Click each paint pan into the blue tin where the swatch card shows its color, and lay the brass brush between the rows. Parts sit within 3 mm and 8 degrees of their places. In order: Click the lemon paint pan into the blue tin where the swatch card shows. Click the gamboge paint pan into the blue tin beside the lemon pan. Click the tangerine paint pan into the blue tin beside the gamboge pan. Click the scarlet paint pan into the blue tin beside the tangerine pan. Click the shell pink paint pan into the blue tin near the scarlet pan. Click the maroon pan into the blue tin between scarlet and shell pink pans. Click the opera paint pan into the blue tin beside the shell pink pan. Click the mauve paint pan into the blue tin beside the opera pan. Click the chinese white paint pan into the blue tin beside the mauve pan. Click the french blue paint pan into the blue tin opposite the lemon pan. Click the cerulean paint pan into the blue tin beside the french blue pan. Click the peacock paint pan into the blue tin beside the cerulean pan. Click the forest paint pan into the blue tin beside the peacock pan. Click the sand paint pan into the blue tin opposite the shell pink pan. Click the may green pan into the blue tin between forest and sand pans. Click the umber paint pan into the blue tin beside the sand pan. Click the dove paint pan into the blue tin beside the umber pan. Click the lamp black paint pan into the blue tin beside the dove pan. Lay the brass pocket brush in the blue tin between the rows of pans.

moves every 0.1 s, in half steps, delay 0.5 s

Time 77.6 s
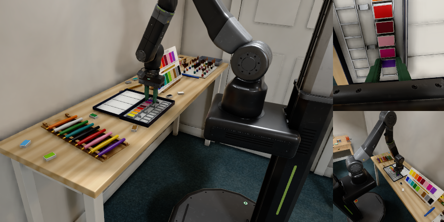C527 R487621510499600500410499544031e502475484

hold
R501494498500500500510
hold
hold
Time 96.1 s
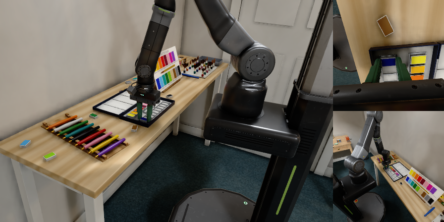C527 R483621465499600500410499543031e495472448

R502498499
R502490499
hold
R502492499
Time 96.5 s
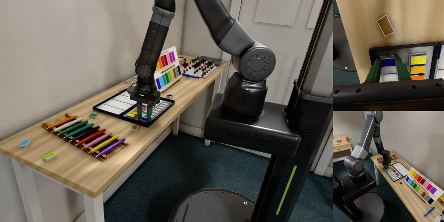C527 R483621465500600500410499543031e495472448

hold
hold
hold
R501496502501502502510
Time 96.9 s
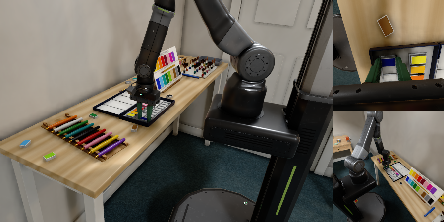C527 R483621465501600500410501543031e496472448

hold
hold
R502496501
hold
R502498499
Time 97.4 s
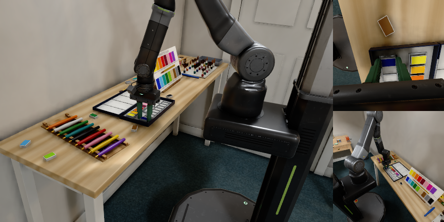C527 R483620465500600499410501543031e496472449

R499488498
R499468498500504500500
R479452488500514500500
R447448470500526500500
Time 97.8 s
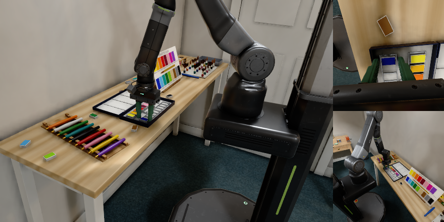C527 R483620465500600500410500544041e496471449

R419458456500532500500
R407474449500534500500
R402490446500534500500
R400496447500536500500
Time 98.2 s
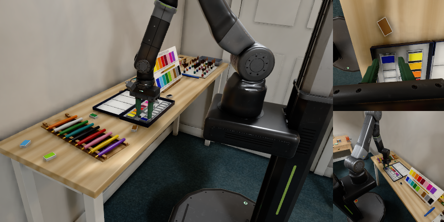C527 R482616465500600500411500546041e499469448

R402498446500536500500
R402500447500534500500
R402500446499534503500
R402498446499534503500
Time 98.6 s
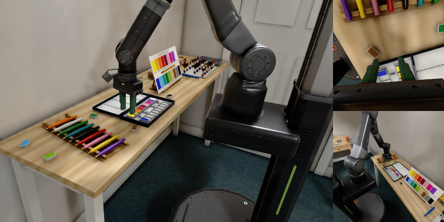C527 R465608455500600500424500565041e503465443

R402498447500534500500
R399498445500534500500
R400498447499534503500
R402498446499534503500
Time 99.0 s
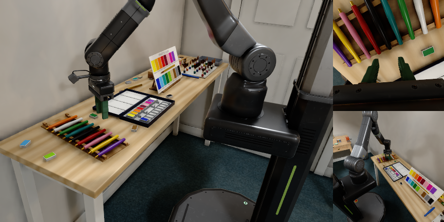C527 R443608443501600500444500583041e496472436

R402502446501534502500
R402508447501534502500
R410514452498532501500
R422524459498530501500
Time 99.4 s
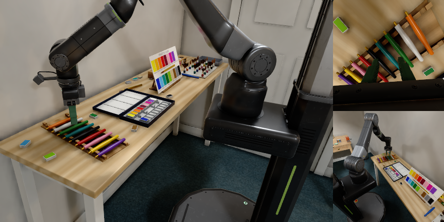C527 R421608432501600500467500594041e488483430

R445528471499524503500
R472528485499514503500
R491518497499508503500
hold
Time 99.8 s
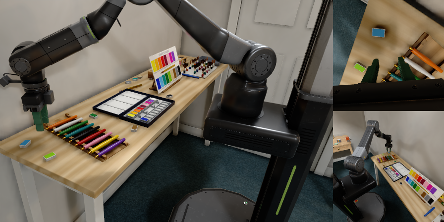C527 R400609420500600501491499600041e479498424

hold
R503498501
hold
R503504501
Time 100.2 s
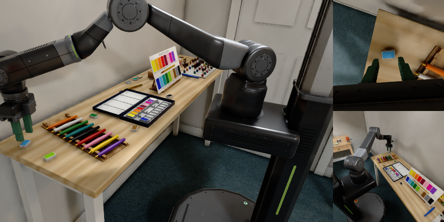C527 R390615415500600500506500600041e473514421

R503512501502500499500
R503518501
R503520501
R501516502
R501512502
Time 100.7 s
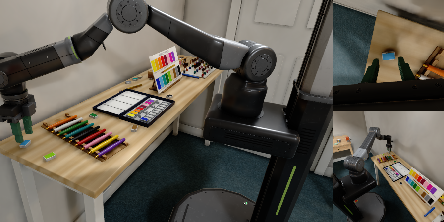C527 R390616415500600500507500600041e473515421

R503506501
hold
hold
hold
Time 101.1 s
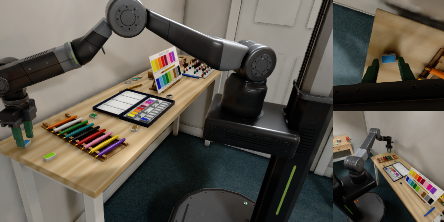C527 R390620415500600501507499600041e472518420

R503498501500500500460
hold
hold
hold
hold
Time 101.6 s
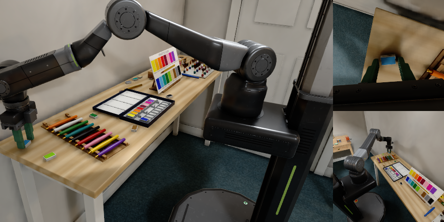C527 R390622415500600501507499600041e471519420

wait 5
R503496501
hold
hold
hold
R503478501498498501500
R508456506498494501500
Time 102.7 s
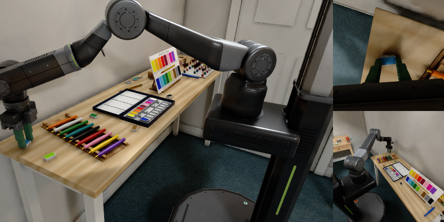C527 R390622415500600501507499600031e471519420

R531440520500484500500
R559438534500474500500
R581452546500470500500
R594472553500468500500
R597490556502468499500
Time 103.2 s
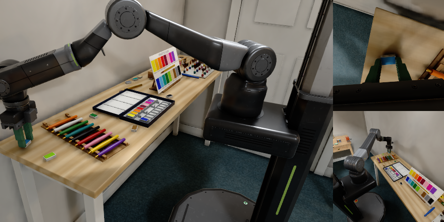C527 R390621415500600500507500600031e472518420

R597496558502468499500
R597498558499468498500
R597498556499468498500
R597498556500470500500
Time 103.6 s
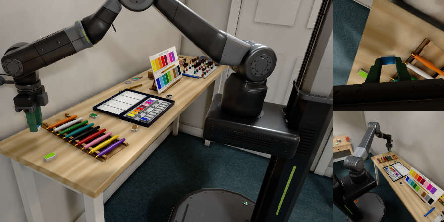C527 R400609421500600500490500600031e478499424

R599498557500470500500
R599498557500468500500
R597500556502468499500
R597500556502468499500
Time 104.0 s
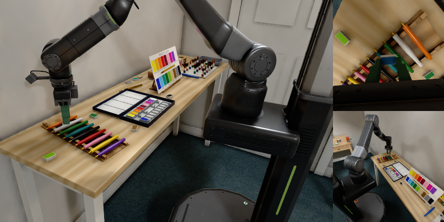C527 R421608433500600500467500594031e487484430

R597498556499468498500
R597498556499470498500
R597500556500470500500
R597506558502468499500
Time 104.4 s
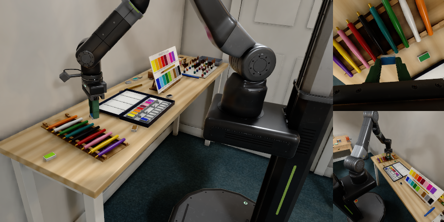C527 R441608445499600500446500584031e495474437

R594510555502468499500
R582520548500472500500
R566528538500476500500
R541530523502484499500
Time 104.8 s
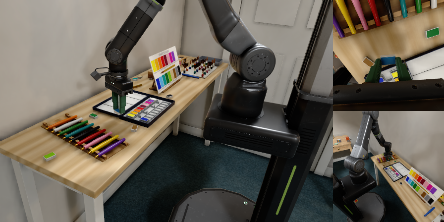C527 R462608457500600500428500569031e502467443

R517524507502490499500
R504514501
R502504499500498500500
hold
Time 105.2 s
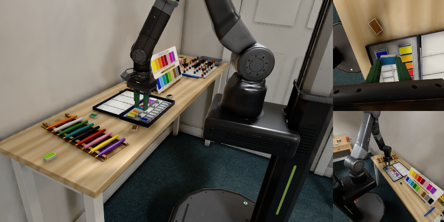C527 R481610468499600500414500551031e505464451

hold
hold
hold
R500500500
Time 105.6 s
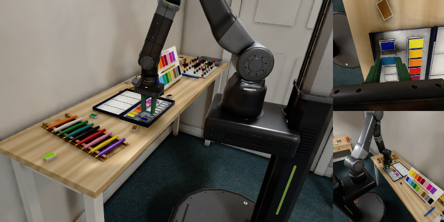C527 R486616471500600500410500544031e501467454

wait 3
R502510499
R499518498
R499520498
R502516499
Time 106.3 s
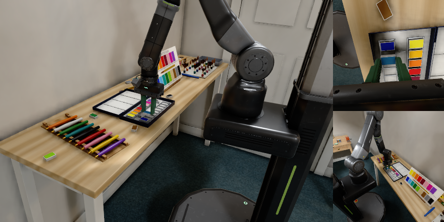C527 R486616471500600500410500543031e501468454

R503518501
R502522499
R502522499
R502526499
R502528499
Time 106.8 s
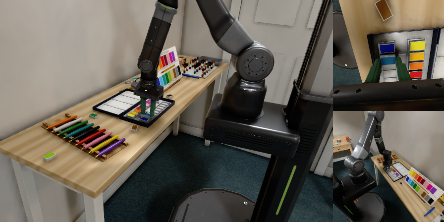C527 R486619471500600500410500543031e498470454

R502526499
R502516499
R502504499
R502496499
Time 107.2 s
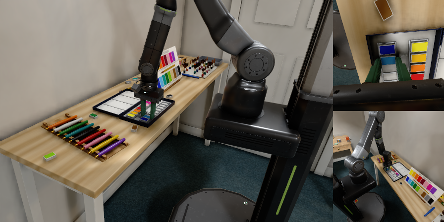C527 R486621471499600501410499543031e495472454

R502490499
hold
hold
R502494499501500502500
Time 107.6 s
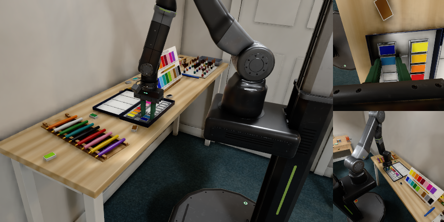C527 R486621471499600500410499543031e495472454

hold
hold
R501492502
R501490502
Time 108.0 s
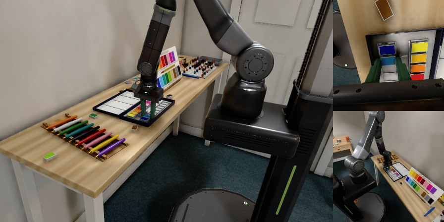C527 R486621471501600500410501543031e496472454

R501490502
hold
hold
hold
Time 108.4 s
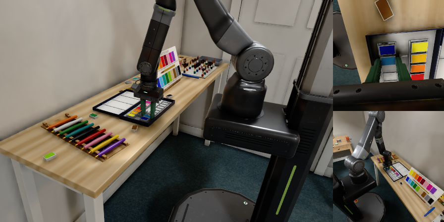C527 R486621471500600500410501543031e496472454

R500500500
R502502499
R502502501
R502502501
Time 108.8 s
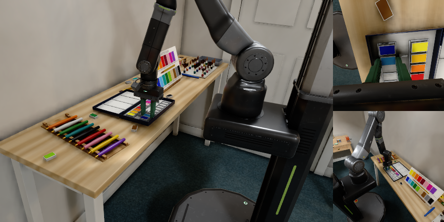C527 R486620471501600499410501543031e497471454

hold
hold
hold
R500498500498500501510
hold
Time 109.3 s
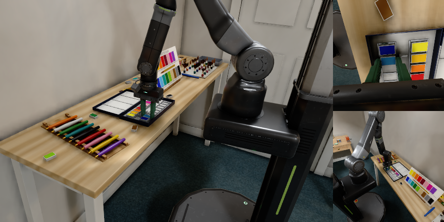C527 R486621471500600500410500543031e496472454

hold
hold
hold
R504498499500500500500
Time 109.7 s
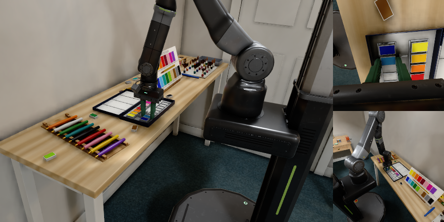C527 R486621471500600500410500543031e496472454

R504486499500502500500
R503468501500504500500
R495442512500516500500
R487420531500530500500
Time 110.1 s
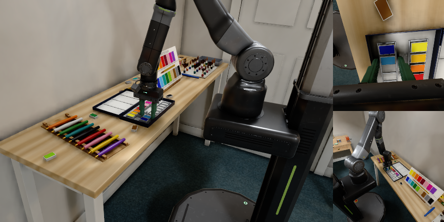C527 R486621471500600500410500543041e496472454

R475420556499540503500
R463442578499544503500
R456468595498544501500
R452486603500544500500
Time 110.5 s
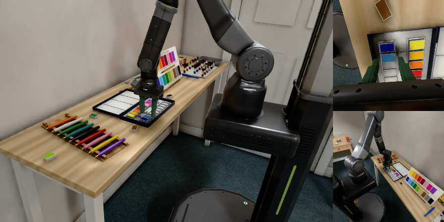C527 R486616472500600500411500546041e499469454

R453496605500544500500
R455498604500544500500
R459498605501544502500
R463498605501544502500
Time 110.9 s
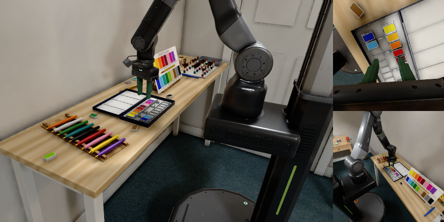C527 R481603482499600499425500567041e511460460

R468500608501542502500
R471500609501542502500
R478498611501544502500
R484498612502544501500
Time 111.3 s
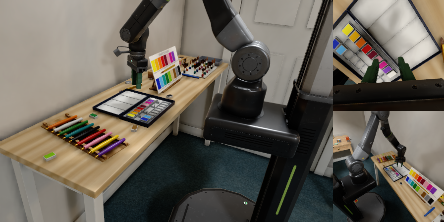C527 R469601507499600499455501589041e509464473

R490498612503544501500
R495498612501544502500
R499500613501544502500
R501504613502544501500
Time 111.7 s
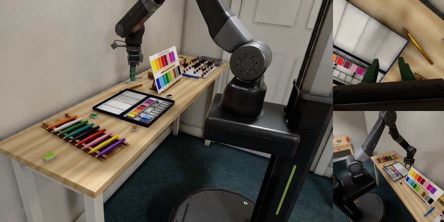C527 R462601531497600499485501599041e506471486

R503512610503542501500
R502522608501542502500
R504538593501542502500
R502554568502538501500
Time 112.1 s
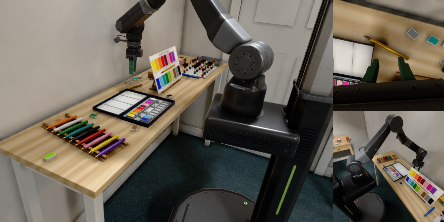C527 R460601555496600500518501598041e505480499

R502556539503528501500
R501542516503518501500
R501522504503510501500
hold
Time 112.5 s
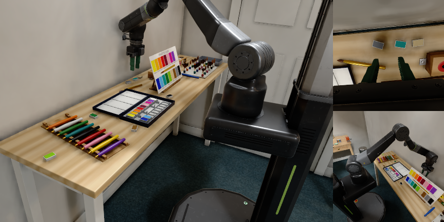C527 R460605579496600501548501588041e505492512

R501500496
R501498497500500500500
hold
hold
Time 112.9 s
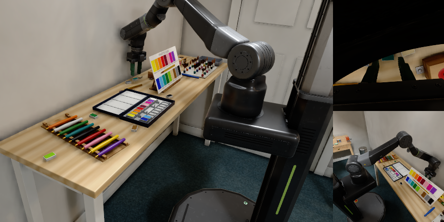C527 R460616587496600503564500577041e503505519

hold
hold
R501498496
hold
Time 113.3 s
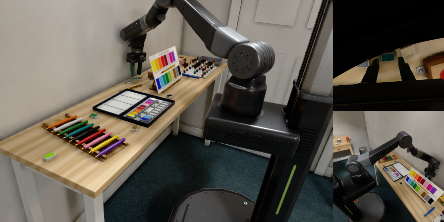C527 R461616587496600503564500576041e503505519

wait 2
R499506496
R499516496
R499520496
R499518498500502500500
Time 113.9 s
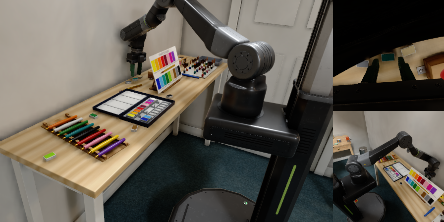C527 R460616587496600503564500577041e503505519

R499514498
R501508497
R501502497
hold
R502498499500500500460
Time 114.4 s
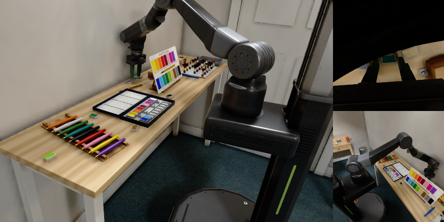C527 R460619586496600503564500577041e502507520

hold
hold
R501498497
hold
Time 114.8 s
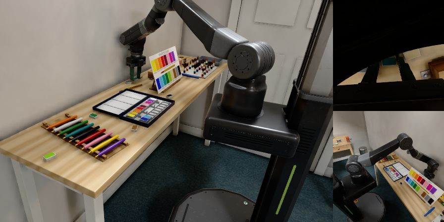C527 R460622586496600503565500576041e502509520

hold
hold
hold
R502478493502502499500
R502456485502506499500
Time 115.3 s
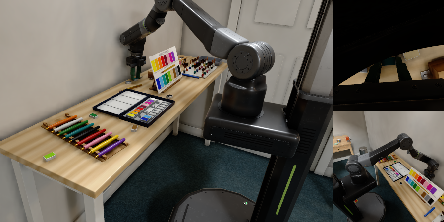C527 R460622587496600503565500576031e502509520

R497438457500518500500
R494436426498530501500
R485452402500534500500
R482476393500534500500
R491494388500534500500
R507498387500534500500
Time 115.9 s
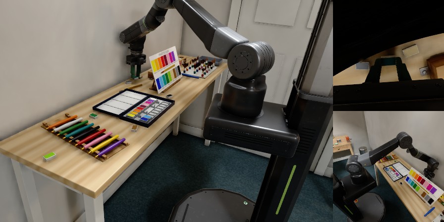C527 R460617585496600504567500575031e502505519

R521498385498534501500
R528496387498534501500
R535498389500536500500
R537498390500536500500
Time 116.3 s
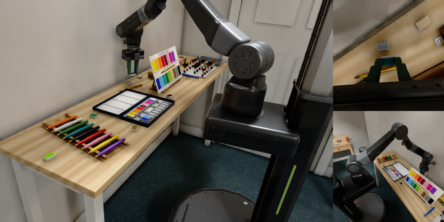C527 R457608567497600504582500557031e502491507

R542498391500534500500
R544498392497534499500
R545500394498534499500
R545500394500534500500
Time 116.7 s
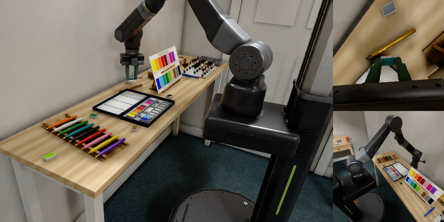C527 R461608543498600505594500535031e502480494

R547500394500534500500
R547500394498536501500
R547504394498536501500
R545508396500534500500
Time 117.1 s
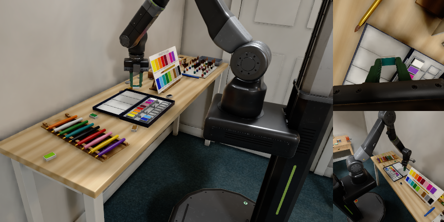C527 R469608520499600505600500509031e504471481

R541520408500532500500
R534528427498528501500
R520530456498520501500
R509526481500512500500
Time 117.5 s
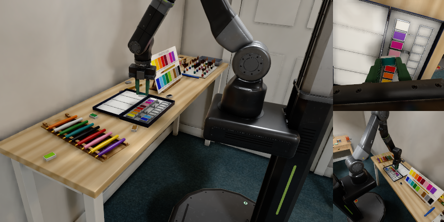C527 R479608497501600505599500484031e506465468

R503516495
hold
hold
hold
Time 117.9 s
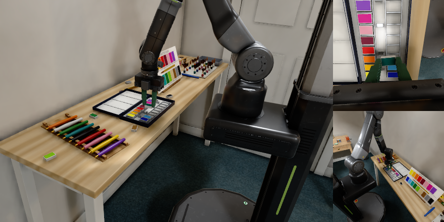C527 R487612478502600505592500462031e504465456

hold
hold
R501500502
hold
